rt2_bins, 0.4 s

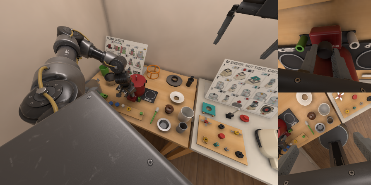R 514 35 527, 0 0 -100, 0 -100 0, 110. L 403 409 73, 26 -1 -97, 3 100 0, 29. Base. Head 43 52. Camera 105 52 672, 45 42 -78, 68 -73 0

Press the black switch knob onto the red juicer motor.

0 128 128 128 128 128 128 0 128 128 123 128 128 128 218 128 128 128 128 128
